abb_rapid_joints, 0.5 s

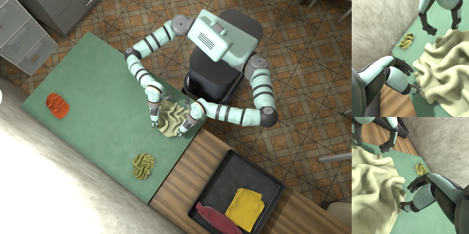R joints 97 49 -46 102 90 -99 71, 650 -56 48, 2 1 -100, 89 45 2, 38, tips 13 14 104, 17 65 105, 3 65 106. L joints 137 64 -100 115 92 -76 104, 615 92 48, 2 0 -100, -100 9 -2, 38, tips 12 -14 105, 18 -65 105, 3 -65 106. Torso joints 38. Base. Camera 823 202 1245, -20 -15 -97, -57 82 -1
T_ROB_R: MoveAbsJ [97.0,49.4,-45.9,101.8,89.8,-98.8,70.7], vmax, fine, tool0;
T_ROB_R: g_MoveTo 37.8;
T_ROB_R: Set_thumb [12.6,14.3,104.3];
T_ROB_R: Set_index [17.5,64.6,104.9];
T_ROB_R: Set_middle [3.5,64.8,105.7];
T_ROB_L: MoveAbsJ [137.2,63.7,-100.3,114.6,91.7,-75.8,104.3], vmax, fine, tool0;
T_ROB_L: g_MoveTo 37.8;
T_ROB_L: Set_thumb [12.3,-14.3,104.6];
T_ROB_L: Set_index [17.8,-64.8,105.1];
T_ROB_L: Set_middle [2.9,-64.6,105.6];
Set_torso [38.1];
Set_base [0.0,0.0,0.0];

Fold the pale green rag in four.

T_ROB_R: MoveAbsJ [97.5,48.2,-46.8,99.5,88.2,-99.0,72.4], vmax, fine, tool0;
T_ROB_R: g_MoveTo 26.5;
T_ROB_R: Set_thumb [12.6,19.3,104.3];
T_ROB_R: Set_index [17.5,55.9,104.9];
T_ROB_R: Set_middle [3.5,58.9,104.7];
T_ROB_L: MoveAbsJ [136.3,62.6,-100.4,112.2,91.4,-75.6,104.1], vmax, fine, tool0;
T_ROB_L: g_MoveTo 27.7;
T_ROB_L: Set_thumb [12.3,-19.3,104.6];
T_ROB_L: Set_index [17.8,-59.8,105.1];
T_ROB_L: Set_middle [3.9,-58.6,105.6];
Set_base [0.0,-0.2,0.0];
